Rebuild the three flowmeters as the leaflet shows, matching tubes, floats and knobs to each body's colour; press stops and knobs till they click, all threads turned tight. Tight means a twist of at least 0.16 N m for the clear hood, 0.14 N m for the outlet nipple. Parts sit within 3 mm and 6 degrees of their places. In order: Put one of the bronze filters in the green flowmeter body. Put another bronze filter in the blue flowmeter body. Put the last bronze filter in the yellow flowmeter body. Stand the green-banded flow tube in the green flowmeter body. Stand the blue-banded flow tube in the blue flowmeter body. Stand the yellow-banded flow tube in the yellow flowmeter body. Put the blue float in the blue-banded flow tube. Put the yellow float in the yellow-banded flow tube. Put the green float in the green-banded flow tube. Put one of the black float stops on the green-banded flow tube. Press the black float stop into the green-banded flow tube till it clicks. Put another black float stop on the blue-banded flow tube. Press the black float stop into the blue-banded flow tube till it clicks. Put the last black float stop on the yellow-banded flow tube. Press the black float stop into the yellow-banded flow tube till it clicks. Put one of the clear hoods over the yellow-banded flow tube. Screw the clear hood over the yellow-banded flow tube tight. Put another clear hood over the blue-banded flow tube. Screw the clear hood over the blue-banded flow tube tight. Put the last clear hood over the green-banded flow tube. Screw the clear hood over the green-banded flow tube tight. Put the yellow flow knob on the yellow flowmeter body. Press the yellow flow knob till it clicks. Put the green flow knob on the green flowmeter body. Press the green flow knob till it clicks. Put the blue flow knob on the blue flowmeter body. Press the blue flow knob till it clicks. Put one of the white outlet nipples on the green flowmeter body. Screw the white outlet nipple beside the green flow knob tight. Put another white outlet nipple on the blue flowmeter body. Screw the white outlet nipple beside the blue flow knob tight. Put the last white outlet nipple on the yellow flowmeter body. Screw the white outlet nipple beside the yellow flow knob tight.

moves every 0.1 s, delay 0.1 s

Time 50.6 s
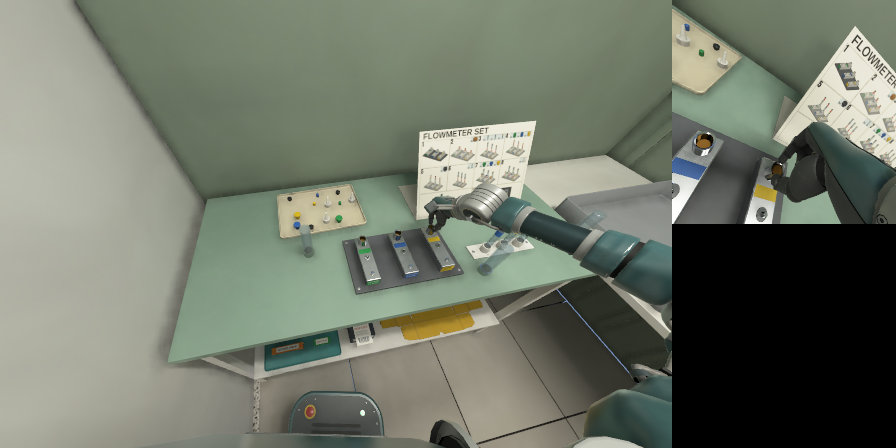C550 R574639363500600500499500600009t515529625i515562626m507545564r490541558l478541552e613567268

Rt500498500i499504500m500501504r500499504
Rt500499500m500499507l501497504
Ri500500499m499500504l501498504
Rr500500502l500500503
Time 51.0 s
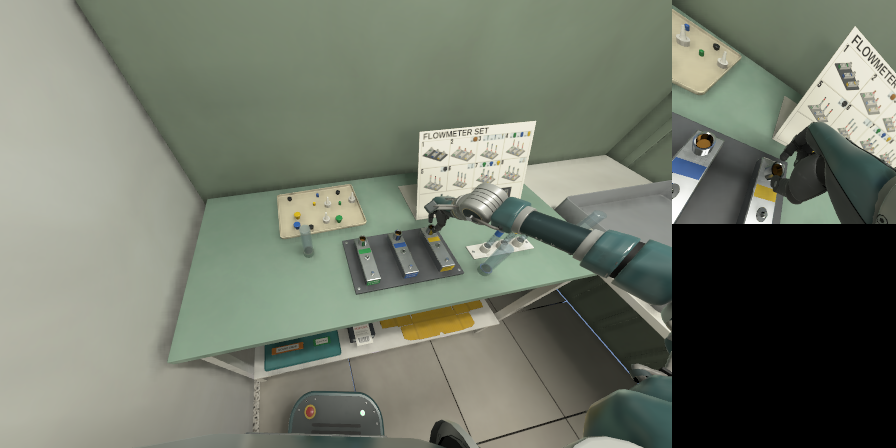C550 R574639363500600500499500600013t515527625i515567626m507544570r490540561l479539555e613567268

Rm500500502r500500502l500500503
Rm500500502r500500502
Rm500500502r500500502
Rm500500502r500500502
Rr500500502
R499496499t500497500i500503500
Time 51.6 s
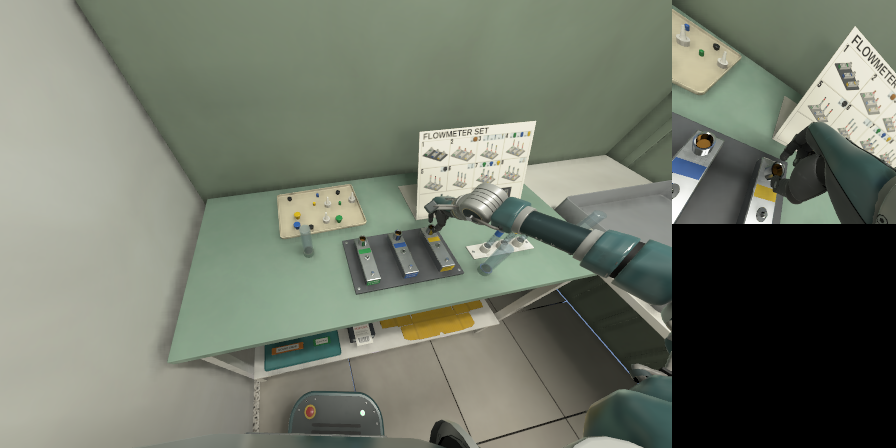C550 R574639363500600500499500600013t515527625i515567625m506544573r490540565l478539559e613567268

R499491499m500499501
R504484498500501500500
R511479497500503500500
R523476496500506500500
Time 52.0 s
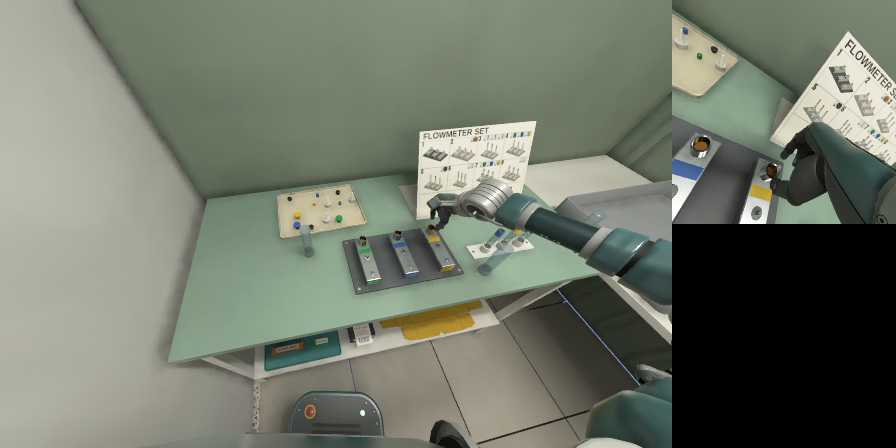C550 R576635363500600500500500600017t515524625i515569625m507543574r490540566l478539559e613566268

R535476496500508500500
R544477496500510500500
R548480495500512500500
R550483495500513500500
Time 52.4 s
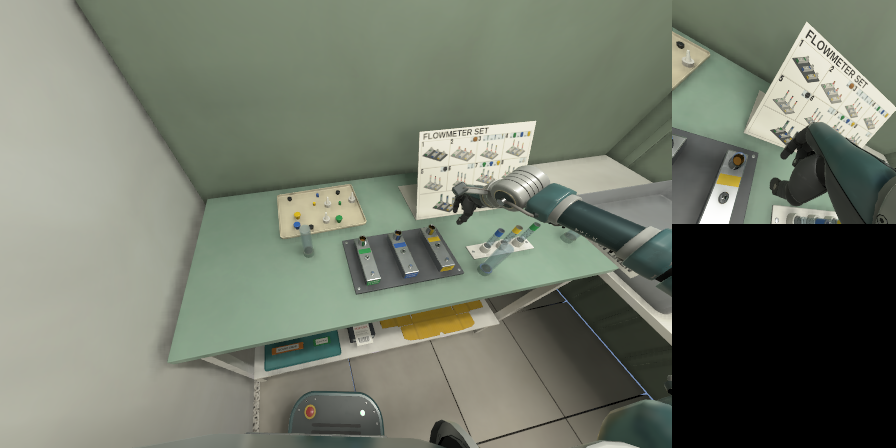C550 R591626362500600500512500599017t515524625i515569625m507543574r490540566l478539559e616563261

R550485495500513499500
R551487494500513499500
R551487494500514499500
R551488494500514500500
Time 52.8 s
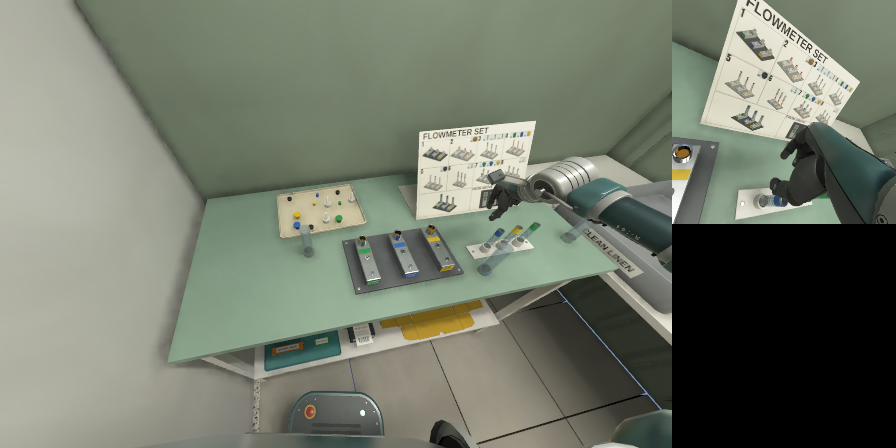C550 R612620360501600500530500595017t515524625i515569625m507543574r490540566l478539559e618561255

R551490495500513500500
R550492495500512500500
R548495495500511499500
R543499495500509499500
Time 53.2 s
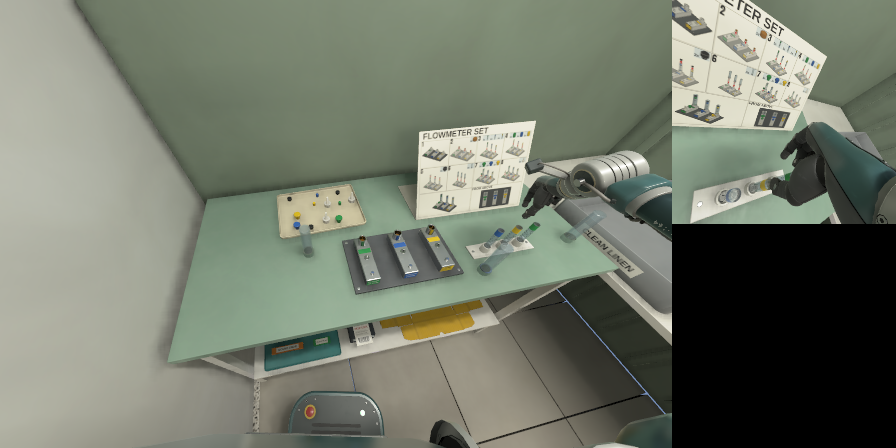C550 R634616358500600500547500588017t515524625i515569625m507543574r490540566l478539559e619560253

R536504496501507499500
R525509497501505500500
R515514498500503499500
R506514498500502499500
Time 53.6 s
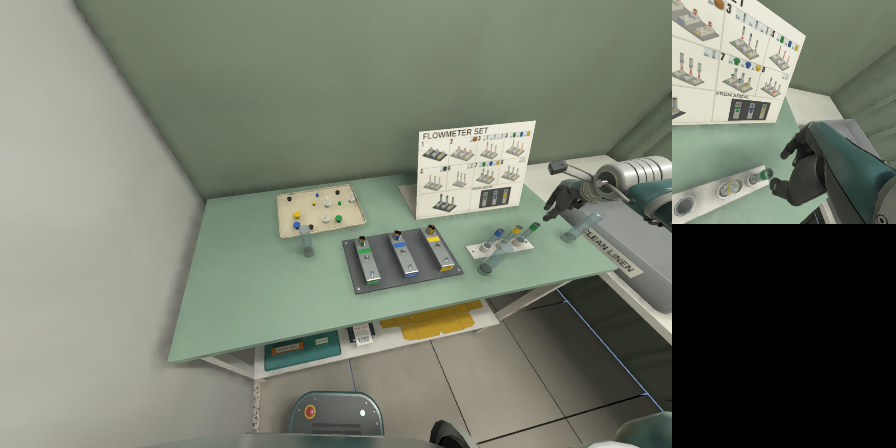C550 R647619357500600500555500583017t515524625i515569625m507543574r490540566l478539559e618561254

R501510499
R499506498
hold
hold
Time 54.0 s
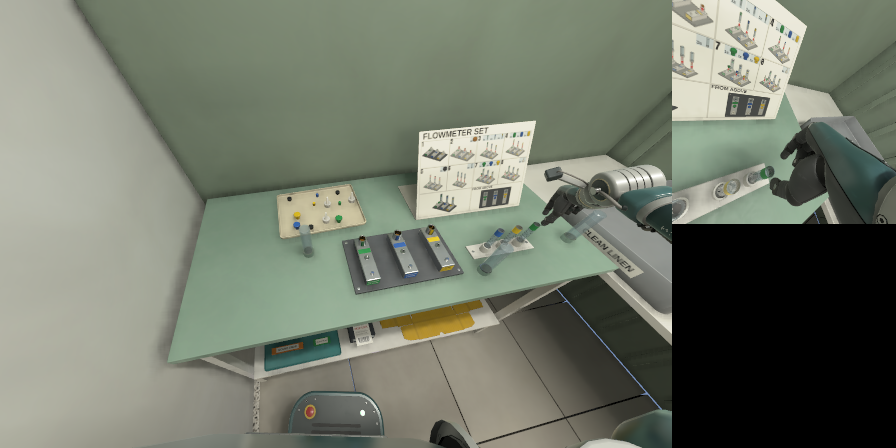C550 R649623356501600500556499583017t515524625i515569625m507543574r490540566l478539559e618562255

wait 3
R498502499
R498507499
R497513499e499501507
R497517499
